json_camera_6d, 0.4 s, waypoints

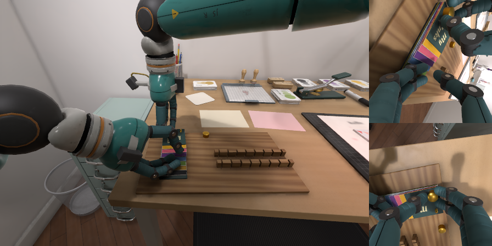R -46 12 403, 1 82 57, 13 -56 82, 10, tips 0 -13 146, 12 14 147, -12 14 147. L -22 67 327, 65 30 69, 49 -87 -8, 8, tips 0 13 145, 12 -12 147, -12 -12 147. Base. Head -1 35. Camera 285, 0 -82 -57
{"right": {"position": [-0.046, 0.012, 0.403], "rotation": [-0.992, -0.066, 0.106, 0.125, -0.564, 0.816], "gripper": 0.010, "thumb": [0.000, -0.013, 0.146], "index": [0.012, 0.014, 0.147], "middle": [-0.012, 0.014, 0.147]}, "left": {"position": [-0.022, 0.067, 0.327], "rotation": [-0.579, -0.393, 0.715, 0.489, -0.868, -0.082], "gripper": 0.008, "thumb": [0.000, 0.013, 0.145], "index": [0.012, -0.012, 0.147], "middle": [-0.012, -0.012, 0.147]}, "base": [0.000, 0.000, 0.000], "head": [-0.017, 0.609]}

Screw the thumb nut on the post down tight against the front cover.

{"right": {"position": [-0.048, 0.011, 0.405], "rotation": [-0.460, -0.505, 0.731, 0.888, -0.265, 0.376], "gripper": 0.000, "thumb": [0.000, -0.003, 0.141], "index": [0.012, 0.004, 0.144], "middle": [-0.012, 0.005, 0.143]}, "left": {"position": [-0.022, 0.069, 0.328], "rotation": [-0.577, -0.389, 0.718, 0.486, -0.870, -0.081], "gripper": 0.010, "thumb": [0.000, 0.013, 0.145], "index": [0.012, -0.018, 0.148], "middle": [-0.012, -0.013, 0.146]}, "base": [-0.001, 0.000, 0.000], "head": [-0.018, 0.609]}
